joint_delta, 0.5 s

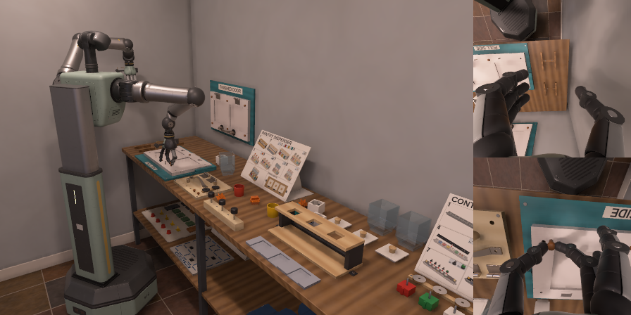R joints 89 83 -124 143 -67 -27 78, 249 -332 906, 1 1 -100, 40 92 1, 9, tips 0 -15 145, 23 78 145, 0 11 146, -23 78 145. L joints 139 18 -133 82 -76 49 12, 579 190 1271, -1 0 -100, 63 77 -1, 76, tips 0 48 145, 23 -46 147, 0 -46 146, -23 -46 147. Torso joints 824. Base. Camera -1442 -1523 1619, 86 39 -32, 41 -91 0

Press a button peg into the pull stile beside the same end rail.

R493207561432478558770491t500509497i500500500m500487495r500500500 L502501501502499500501501t500500500i500500500m500500500r500500500 B500500500
